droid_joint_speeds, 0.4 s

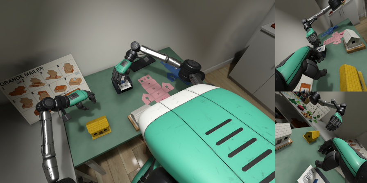R joints 77 48 -60 70 122 -82 -74, 562 -203 171, 0 26 -96, -1 96 26, 30, tips 15 24 125, 21 69 125, 4 69 126, -12 70 121, -27 72 109. L joints 74 29 -49 77 104 -79 -50, 555 37 204, -4 -26 -96, -2 97 -26, 30, tips 15 -24 125, 21 -69 126, 4 -69 126, -12 -70 122, -27 -72 109. Torso joints 223. Base. Camera 91 170 861, 40 -44 -80, -75 -66 -2

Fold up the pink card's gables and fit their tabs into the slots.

[-0.01, 0.02, 0.01, 0.01, 0.02, -0.01, -0.02, 0.69, 0.000, 0.000, 0.000, 0.000, 0.000, 0.000, 0.000, 0.000, 0.000, 0.000, 0.000, 0.000, 0.000, 0.000, 0.000, 0.01, 0.00, -0.01, 0.03, -0.01, 0.01, 0.03, 0.68, 0.000, 0.000, 0.000, 0.000, 0.000, 0.000, 0.000, 0.000, 0.000, 0.000, 0.000, 0.000, 0.000, 0.000, 0.000, 0.000, -0.010, -0.019, -0.035]
